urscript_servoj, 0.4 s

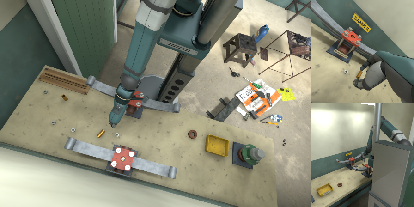R joints -76 54 106 -16 0, 187 555 130, 0 0 -100, 25 97 0, 21, tips 15 21 124, 16 71 125, 6 44 74. Torso joints 824. Base. Camera 112 741 866, -9 -41 -91, -95 -24 21
servoj([-1.3191, 0.9411, 1.8425, -0.2869, -0.0027])
rq_move(200)
set_thumb([0.015, 0.021, 0.124])
set_index([0.016, 0.071, 0.125])
set_middle([0.006, 0.044, 0.074])
set_torso([0.824])
set_base([0.000, 0.000, 0.0000])

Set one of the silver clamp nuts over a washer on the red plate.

servoj([-1.3344, 1.1798, 1.5942, -0.2852, 0.0049])
rq_move(208)
set_thumb([0.015, 0.022, 0.124])
set_index([0.015, 0.069, 0.125])
set_middle([0.006, 0.043, 0.075])
set_base([0.000, 0.000, -0.0002])
